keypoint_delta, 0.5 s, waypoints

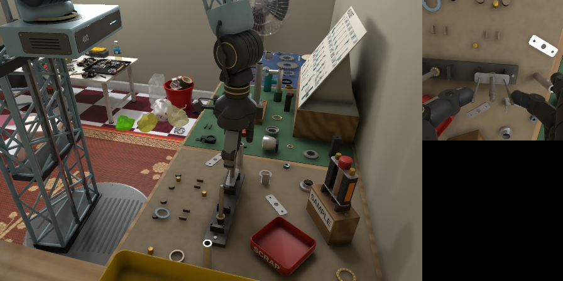R 61 482 680, 0 100 1, 23 -1 97, 55, tips 0 -41 167, 30 99 175, 0 38 167, -30 100 175. Base. Camera 1359, 0 54 84, 100 0 0

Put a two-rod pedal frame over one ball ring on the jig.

R499511501505501514498501485t500508498i500501500m500489497r500500500 B500500500
